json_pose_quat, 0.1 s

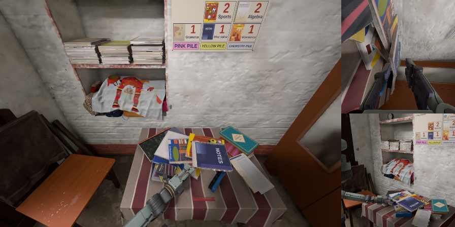R 642 -108 112, 69 -72 -9, 6 -7 100, 36. Base. Head 0 36. Camera 243 0 816, 81 0 -59, 0 -100 0
{"arm": {"position": [0.642, -0.108, 0.112], "rotation": [0.625, 0.685, 0.277, 0.254], "gripper": 0.036}, "base": [0.000, 0.000, 0.000], "head": [-0.001, 0.627]}

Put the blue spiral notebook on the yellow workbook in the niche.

{"arm": {"position": [0.658, -0.115, 0.091], "rotation": [0.636, 0.683, 0.263, 0.247]}}
